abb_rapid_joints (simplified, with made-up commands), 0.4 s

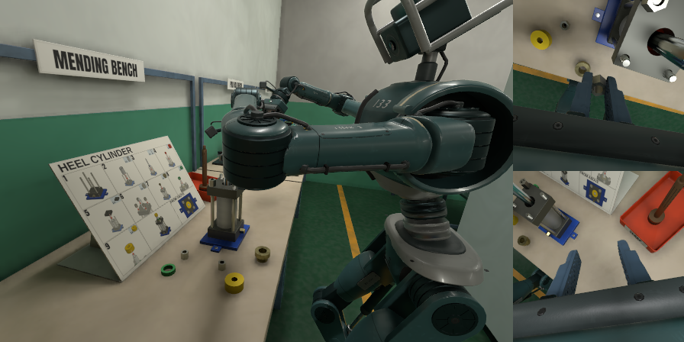R joints 104 74 -88 117 -78 63 -1, 468 -241 309, 45 45 -77, 71 -71 0, 49. L joints 86 30 -78 105 -91 101 80, 425 88 204, 0 0 -100, 9 -100 0, 17. Torso joints 400. Base. Camera 255 674 430, 22 -93 -30, -97 -24 5
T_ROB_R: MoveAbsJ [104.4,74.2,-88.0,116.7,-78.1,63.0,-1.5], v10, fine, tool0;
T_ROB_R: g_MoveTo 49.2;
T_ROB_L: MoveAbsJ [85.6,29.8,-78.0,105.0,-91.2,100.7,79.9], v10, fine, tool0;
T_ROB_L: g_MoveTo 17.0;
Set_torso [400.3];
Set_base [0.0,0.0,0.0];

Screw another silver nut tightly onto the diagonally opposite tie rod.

T_ROB_R: MoveAbsJ [104.7,74.2,-88.0,116.5,-77.9,63.2,-1.5], v10, fine, tool0;
T_ROB_L: MoveAbsJ [93.6,19.5,-80.4,93.9,-86.1,100.8,96.9], v200, fine, tool0;
T_ROB_L: g_MoveTo 0.0;
Set_torso [398.4];
Set_base [-0.1,0.0,0.0];
